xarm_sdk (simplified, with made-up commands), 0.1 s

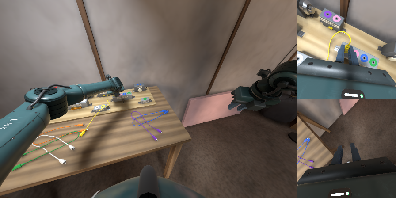R 435 -384 214, 41 -11 -91, -26 -97 0, 26. L 736 255 85, 60 35 -72, 49 -87 -1, 13. Base. Head 0 38. Camera 115 0 513, 79 0 -62, 0 -100 0
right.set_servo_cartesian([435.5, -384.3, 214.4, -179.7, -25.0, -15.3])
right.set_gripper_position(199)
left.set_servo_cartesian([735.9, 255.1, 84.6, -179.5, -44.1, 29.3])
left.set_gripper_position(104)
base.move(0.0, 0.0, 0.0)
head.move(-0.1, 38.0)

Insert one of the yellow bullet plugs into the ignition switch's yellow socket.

right.set_servo_cartesian([436.3, -384.2, 214.3, -179.7, -25.0, -15.2])
left.set_servo_cartesian([735.2, 254.9, 74.1, -179.3, -43.4, 29.1])
left.set_gripper_position(4)
base.move(0.1, 0.2, 0.0)
